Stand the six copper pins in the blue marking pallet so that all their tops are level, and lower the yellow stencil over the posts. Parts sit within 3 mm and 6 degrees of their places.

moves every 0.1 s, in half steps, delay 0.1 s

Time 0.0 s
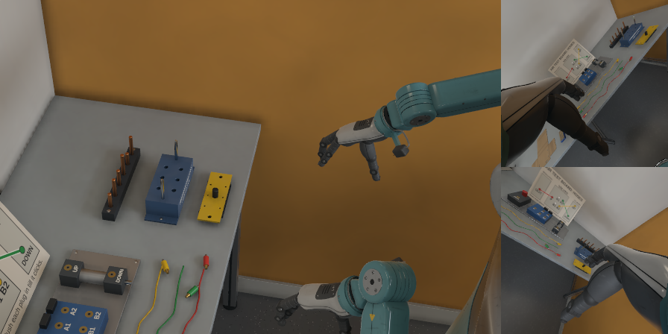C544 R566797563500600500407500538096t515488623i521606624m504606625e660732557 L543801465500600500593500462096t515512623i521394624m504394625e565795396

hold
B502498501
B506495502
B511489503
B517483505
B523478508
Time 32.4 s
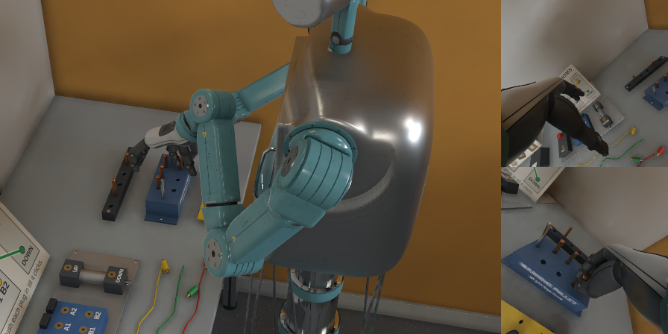C544 R472868641488599499402488516004t515537624i524558625m507555625e563786654 L469801564500600500599500484096t515512623i521394624m504394625e506795502

Rt500494500i500506500m500508500
R500500500i500505500
Ri500503500
R500490500m500501500
R500474500
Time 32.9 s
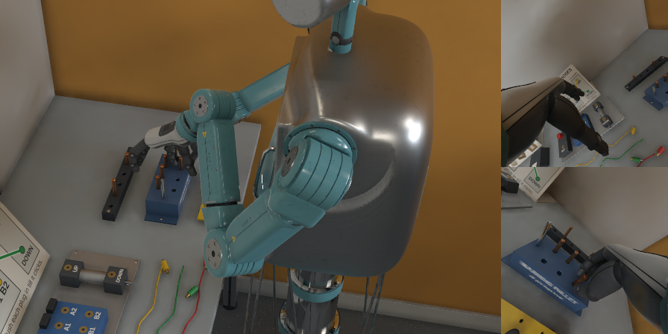C544 R473868641488599498402488517017t515531624i524563625m507563625e563786654 L469801564500600500599500484096t515512623i521394624m504394625e506795502

R492454503e499474526
R479436506e488466535
R454440513e465472531
R426468520501500498500e437488514
R407490527501500496500
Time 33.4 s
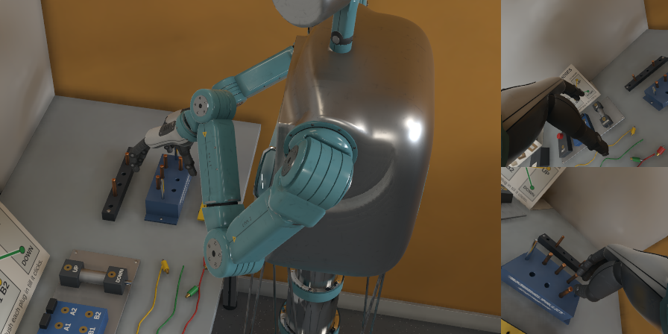C544 R466855643488599499402488516017t515531624i524563625m507563625e556780660 L469801564500600500599500484096t515512623i521394624m504394625e506795502

R400498529501500496500
R401502528501500496500
R404512528503500497500
R422526522503500497500
R451540513503500497500
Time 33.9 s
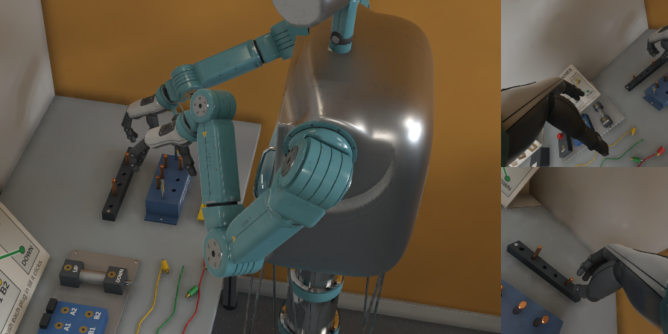C544 R441857650492600500402492516017t515531624i524563625m507563625e532780654 L469801564500600500599500484096t515512623i521394624m504394625e506795502

R476542506
R493530502
R500516500
hold
hold
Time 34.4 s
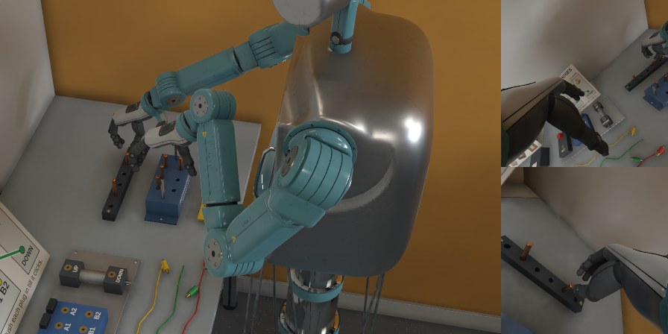C544 R436864652493600501402493516017t515531624i524563625m507563625e526781649 L469801564500600500599500484096t515512623i521394624m504394625e506795502

hold
R500514500
R500530500
R500544500
R500548500t500501501i500497500m500498500
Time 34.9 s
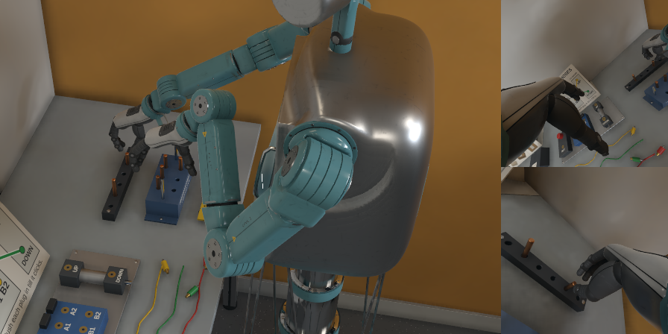C544 R436868652493600501402493516017t515531624i524563625m507563625e523782645 L469801564500600500599500484096t515512623i521394624m504394625e506795502

R500538500t500503501i500495500m500495500
R500522500t500504500i500495500
R499508502t500506500i500494500m500495500
Rt500505500i500494500m500495500
Rt500505500i500494500m500495500
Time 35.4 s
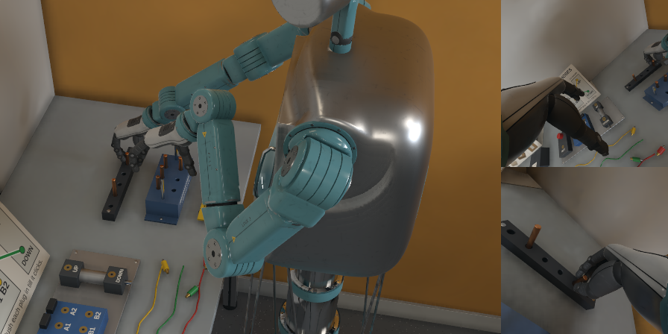C544 R436875652493600501402493516006t515536625i524557626m507557625e518783640 L469801564500600500599500484096t515512623i521394624m504394625e506795502

Rt500501500i500494500m500495500
Rt501504498i499498499m500499499
R501492498t501509497i498497498m499498498
R501476498t501508497i499499498
R500450500t501508498i499496499m500497499
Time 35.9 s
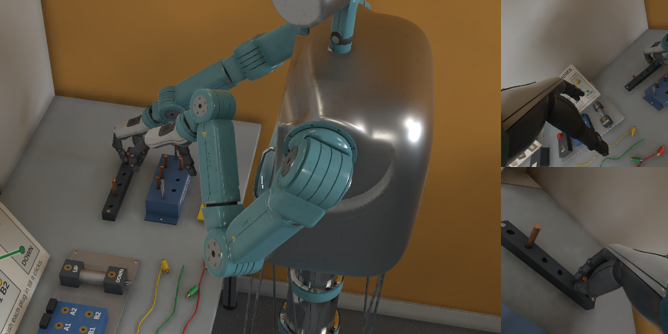C544 R436874651493600501402493516001t515538624i524554626m506555625e520783642 L469801564500600500599500484096t515512623i521394624m504394625e506795502

R503422500i499495499
R515408492
R536406481e562476565
R557424465498500499500t501507498
R579450452
